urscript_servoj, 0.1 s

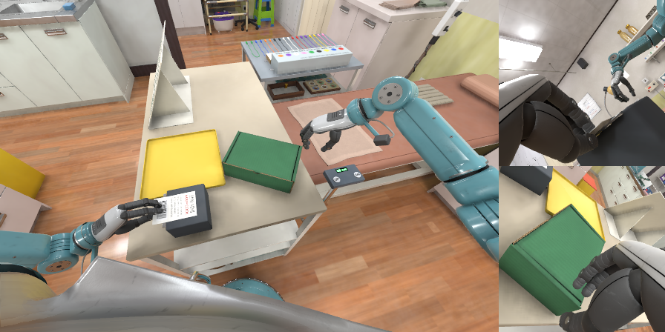R joints 66 27 -50 79 81 -76 -47, 559 -106 135, 7 0 -100, 12 99 1, 34, tips 15 23 124, 21 71 126, 4 71 125. L joints 10 84 -79 105 46 74 -5, 283 299 81, 61 -63 -49, -34 35 -87, 0, tips 16 -39 123, 21 -51 125, 5 -53 126. Torso joints 288. Base. Head 12 54. Camera 147 15 553, 57 12 -81, 21 -98 0
servoj([1.1513, 0.4724, -0.8789, 1.3775, 1.4117, -1.3247, -0.8230]) # right
rq_move(166) # right
set_thumb([0.015, 0.023, 0.124]) # right
set_index([0.021, 0.071, 0.126]) # right
set_middle([0.004, 0.071, 0.125]) # right
servoj([0.1771, 1.4725, -1.3788, 1.8272, 0.7956, 1.2959, -0.0884]) # left
rq_move(255) # left
set_thumb([0.016, -0.039, 0.123]) # left
set_index([0.021, -0.051, 0.125]) # left
set_middle([0.005, -0.053, 0.126]) # left
set_torso([0.288])
set_base([0.000, 0.000, 0.0000])
set_head([0.2083, 0.9440])

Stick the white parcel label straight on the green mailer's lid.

servoj([1.1520, 0.4719, -0.8792, 1.3778, 1.4112, -1.3251, -0.8220]) # right
rq_move(165) # right
set_thumb([0.015, 0.022, 0.124]) # right
servoj([0.1763, 1.4801, -1.3797, 1.8296, 0.7979, 1.2929, -0.0851]) # left
set_thumb([0.016, -0.048, 0.120]) # left
set_index([0.020, -0.045, 0.122]) # left
set_middle([0.005, -0.046, 0.123]) # left
set_base([0.000, 0.000, 0.0001])
